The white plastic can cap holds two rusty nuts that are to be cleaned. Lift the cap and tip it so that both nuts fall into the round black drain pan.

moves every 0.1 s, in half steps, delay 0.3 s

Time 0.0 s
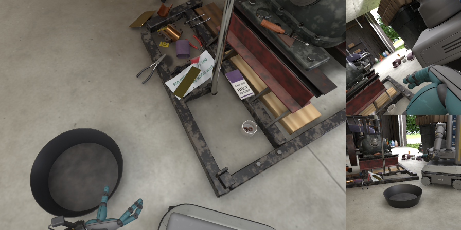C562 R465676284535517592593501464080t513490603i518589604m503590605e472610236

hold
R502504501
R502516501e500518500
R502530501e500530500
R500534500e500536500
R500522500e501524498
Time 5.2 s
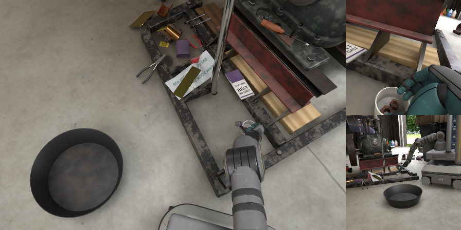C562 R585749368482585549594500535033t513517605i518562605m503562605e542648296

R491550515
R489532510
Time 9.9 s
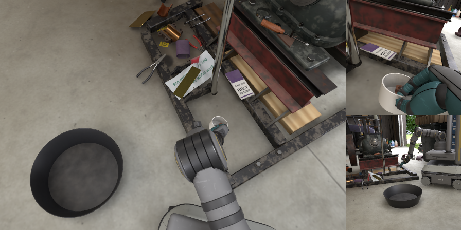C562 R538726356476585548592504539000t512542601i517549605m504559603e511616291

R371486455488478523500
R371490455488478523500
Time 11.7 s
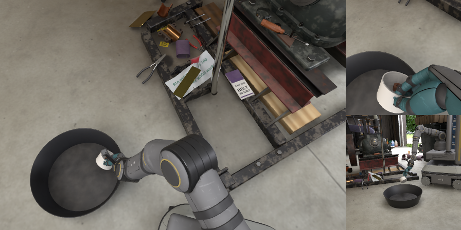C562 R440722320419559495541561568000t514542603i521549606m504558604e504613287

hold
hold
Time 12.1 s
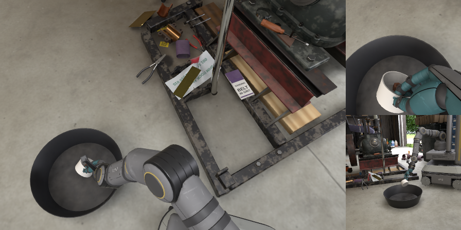C562 R421723314416554489533565569000t515541603i521549606m504558604e496618284

hold
R501496503495502504500
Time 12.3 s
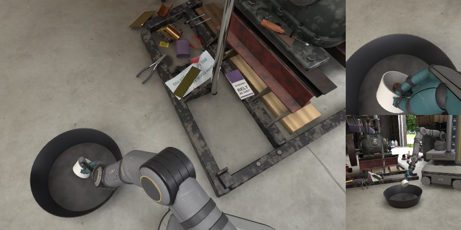C562 R420723313416554489533565569000t515541603i521549606m504558604e495618283

R500494504489506510500i495481491
R499494506478512517500
R496496507472516523500
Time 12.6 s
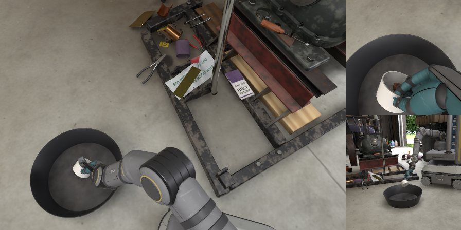C562 R420723313416554489533565569000t515541603i521549606m504558604e495618283

R491500506466518526500
R485506505465520528500
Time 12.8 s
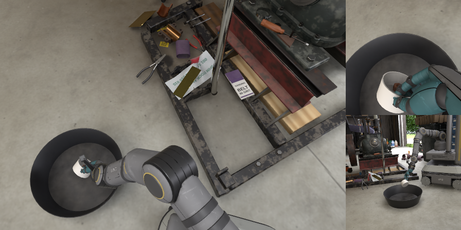C562 R420723314415552489532567567000t515541603i521549606m504558604e497619284

R480514502465520528500
R477520500465520528500
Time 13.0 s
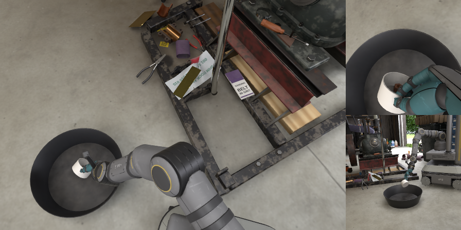C562 R420722314412546489531574560000t514542603i519549606m503558604e500621287

R477526500465520528500
R477528500464520529500
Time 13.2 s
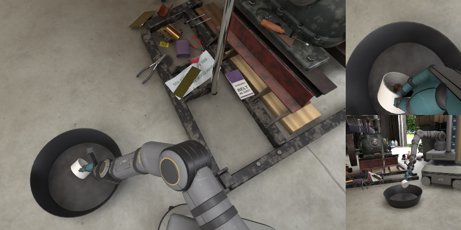C562 R419722314408538490528582550000t514542603i518549606m503558604e504625290

R478532498464520529500
R479532497464520529500
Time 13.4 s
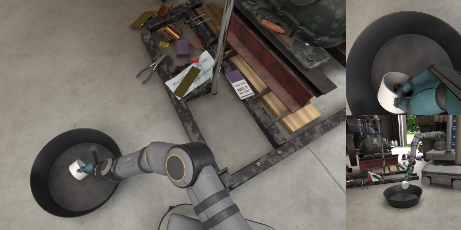C562 R416724315404528492523590537000t514542603i518549606m503558604e507630292

R480532498465520528500
R484530500465520528500e509572482
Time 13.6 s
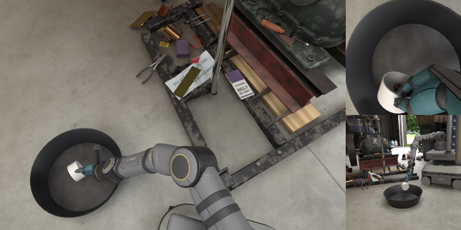C562 R414727315402519495517595526000t514542603i518549606m503558604e510637293

R489526503465520528500e502560480
R496520507465520528500e502552480
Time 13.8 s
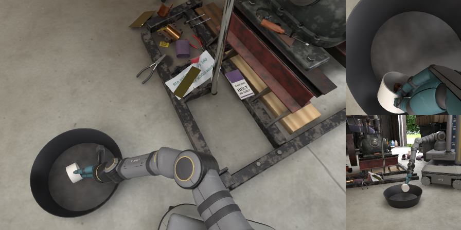C562 R412729314401511500510598515000t514542603i518549606m503558604e512645293

R503512511465520528500
R508510514465520528500
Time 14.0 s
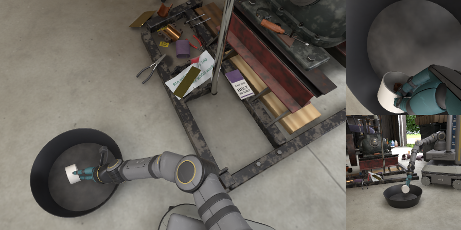C562 R410732315400503505503600504000t514542603i518549606m503558604e513652291

R512506514465520528500
R514506515465520528500e501526487
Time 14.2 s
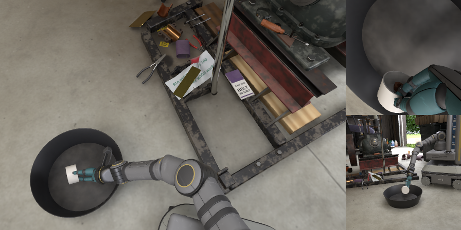C562 R410733315400498509497600496000t513542603i518549606m503558604e513656290

R516506517465520528500e496520488
R516506517465520528500e488518486
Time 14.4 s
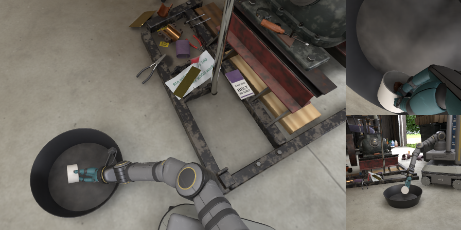C562 R410734316402491516489598486000t513542603i518549606m503559604e514660288

R517506515465520528500e489520484
R516508512466518526500e490522482
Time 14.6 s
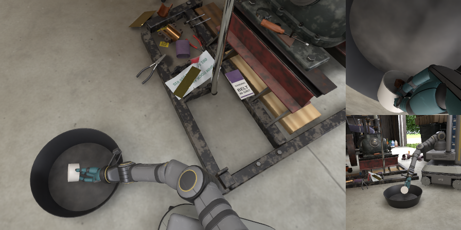C562 R412734318404484525478594474000t513542603i518549606m503559604e515663287

R514508508472514523500t504515492i498480490m501499499e493522481
R510506506481510516500e493520484
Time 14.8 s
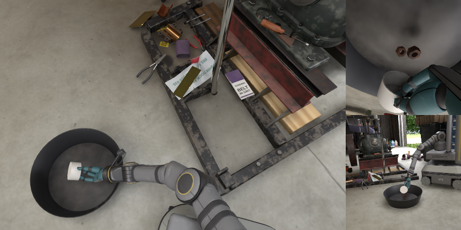C562 R413735320407480532469589466000t513542603i518549606m503559604e514664286

R507502504489506510500
R503500502495504504500t504512494i498483492m500500501
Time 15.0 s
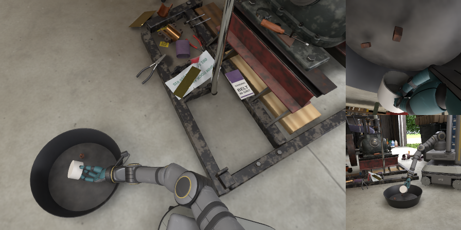C562 R414735321410477538462584461000t513542603i518549606m503559604e513666285

Rt504508496i499485494m500501501
Rt503509496i497485493
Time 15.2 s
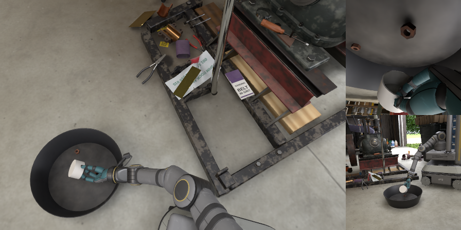C562 R416736322413475543455578456000t513541603i518548605m504559603e512668283

Rt502512495
Ri495487494
